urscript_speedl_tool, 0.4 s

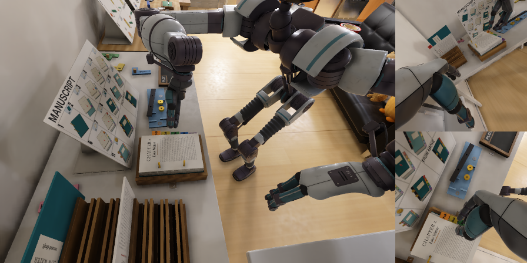R -55 509 457, -6 69 -72, -4 72 70, 15, tips 21 40 153, 30 76 155, 6 76 154. L 298 458 174, 0 100 0, 99 0 12, 119, tips 22 14 152, 30 -130 154, 6 -130 154. Base. Camera 614, 6 77 64, 100 -8 0

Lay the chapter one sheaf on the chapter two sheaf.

speedl(in_tool([0.005, 0.003, -0.030, -0.09, 0.00, -0.02]), a=5) # right
rq_move(222) # right
set_thumb([0.000, 0.000, 0.000]) # right
set_index([0.000, 0.000, 0.000]) # right
set_middle([0.000, 0.000, 0.000]) # right
speedl(in_tool([0.000, 0.000, 0.000, 0.00, 0.00, 0.00]), a=5) # left
rq_move(0) # left
set_thumb([0.000, 0.000, 0.000]) # left
set_index([0.000, 0.000, 0.000]) # left
set_middle([0.000, 0.000, 0.000]) # left
set_base([0.000, 0.000, 0.000])
